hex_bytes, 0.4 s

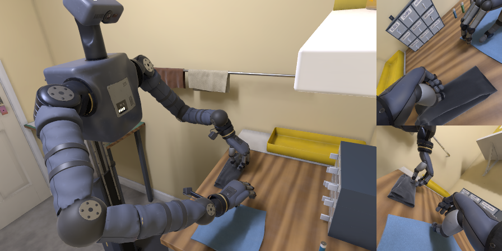R 138 593 599, 43 82 38, 61 -57 54, 29, tips 14 25 124, 21 69 125, 4 69 125, -13 70 122, -27 71 110. L 162 593 786, -9 100 4, -86 -10 50, 6, tips 15 -36 125, 21 -57 125, 4 -58 126, -12 -58 122, -28 -60 109. Base. Camera 768, -4 44 90, 100 8 0

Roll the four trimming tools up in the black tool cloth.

800800800800800800B1C8008008008008008008008008008008008008008008007FA8008128367F17FFF01800800800800800800800800800800800800800800800800800800
